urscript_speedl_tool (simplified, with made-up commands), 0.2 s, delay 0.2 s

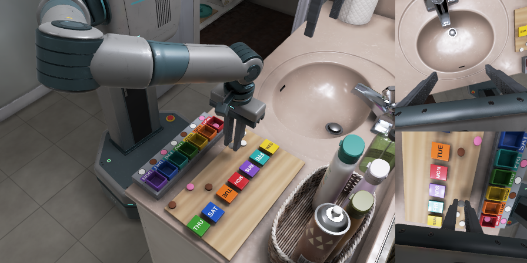R 91 670 566, 0 100 0, -78 0 63, 18. L 355 483 859, 0 100 0, -70 0 -71, 128. Camera 726, 0 74 67, 100 0 0

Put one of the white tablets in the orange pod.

right: speedl(in_tool([-0.009, 0.162, 0.048, 0.00, 0.00, 0.00]), a=5)
right: rq_move(225)
left: speedl(in_tool([0.000, 0.000, 0.000, 0.00, 0.00, 0.00]), a=5)
left: rq_move(0)
